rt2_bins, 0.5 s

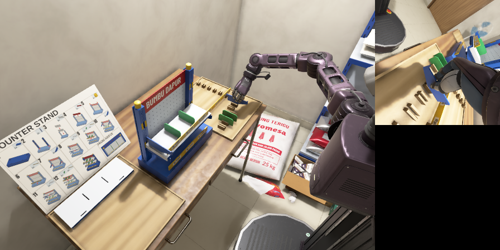R 470 -412 78, 24 -5 -97, 4 100 -4, 0, tips 13 32 105, 18 45 106, 4 44 104, -11 41 102, -23 41 92. Base. Camera 291 555 873, 30 -63 -72, -90 -44 0

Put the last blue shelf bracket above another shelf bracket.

0 151 194 179 128 125 130 255 128 128 128 128 128 128 128 128 128 128 128 128 128 128 128 128 128 128
